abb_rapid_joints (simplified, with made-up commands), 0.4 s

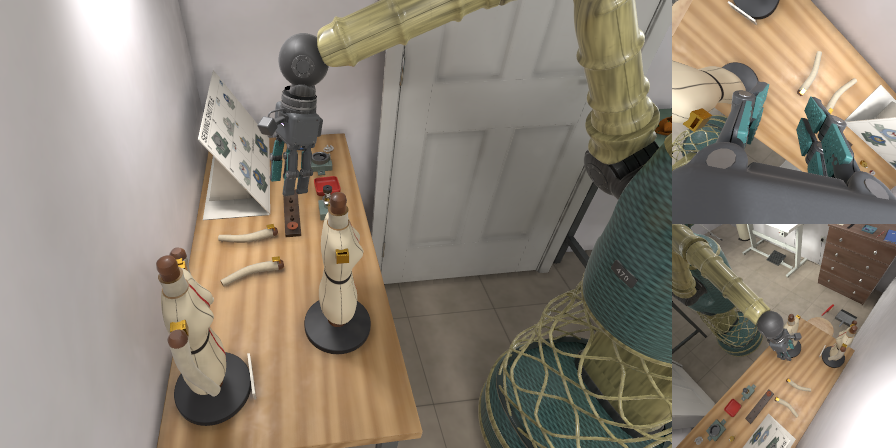R joints 151 -1 -10 84 15 -58 150, 853 -280 1095, 20 10 -97, 26 -96 -4, 48. Torso joints 485. Base. Camera 953 426 1614, -20 -71 -67, -96 27 0
MoveAbsJ [150.8,-0.7,-10.1,83.6,15.2,-57.6,150.0], v10, fine, tool0;
g_MoveTo 48.3;
Set_torso [485.0];
Set_base [0.0,0.0,0.0];

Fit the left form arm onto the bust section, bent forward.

MoveAbsJ [145.0,-0.6,-11.9,87.0,17.8,-45.3,153.1], v300, fine, tool0;
